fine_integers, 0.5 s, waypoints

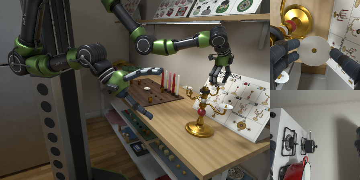R 437 -286 342, 97 -18 -14, 14 -2 99, 126, tips 0 -75 146, 12 74 147, -12 74 147. L 713 152 263, -2 0 -100, 76 65 -1, 48, tips 0 33 145, 12 -32 147, -12 -33 146. Base. Camera 504 -754 535, -23 90 -36, 97 25 0
43676,-28582,34229,13974,11665,10110,12610,0,-7493,14555,1152,7373,14670,-1151,7372,14670,71259,15173,26324,-13142,-28331,110,4849,0,3294,14528,1152,-3230,14672,-1151,-3302,14644,0,0,0

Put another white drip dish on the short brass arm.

43666,-28585,34233,13974,11654,10114,12610,0,-7483,14560,1152,7360,14675,-1151,7360,14675,71262,15207,25045,-13134,-28334,101,3350,0,2577,14421,1151,-2674,14598,-1152,-2578,14533,-2,-4,-1
